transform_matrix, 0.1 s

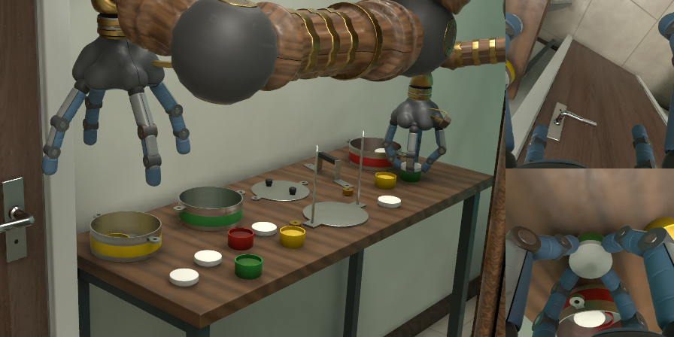R 482 -577 41, 0 0 -100, 92 38 0, 46, tips 0 -31 178, 33 0 177, 0 34 178, -33 0 178. L 413 502 321, 0 0 -100, -96 29 0, 195, tips 0 110 179, 110 0 179, 0 -110 179, -110 0 179. Camera -506 1327 711, 59 -74 -32, -77 -63 4
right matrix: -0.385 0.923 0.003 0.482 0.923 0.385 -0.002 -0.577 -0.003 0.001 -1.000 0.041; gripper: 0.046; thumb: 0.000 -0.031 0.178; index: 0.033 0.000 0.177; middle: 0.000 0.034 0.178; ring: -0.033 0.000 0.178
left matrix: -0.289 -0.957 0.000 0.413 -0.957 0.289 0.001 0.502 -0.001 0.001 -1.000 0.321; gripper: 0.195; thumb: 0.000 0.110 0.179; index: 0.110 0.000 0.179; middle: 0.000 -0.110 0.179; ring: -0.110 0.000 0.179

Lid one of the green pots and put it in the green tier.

right matrix: -0.385 0.923 -0.002 0.482 0.923 0.385 0.003 -0.576 0.003 0.000 -1.000 0.042; gripper: 0.031; thumb: 0.000 -0.004 0.162; index: -0.006 0.000 0.154; middle: 0.000 -0.006 0.154; ring: 0.007 0.001 0.154
left matrix: -0.289 -0.957 -0.001 0.414 -0.957 0.289 0.002 0.501 -0.002 0.002 -1.000 0.322
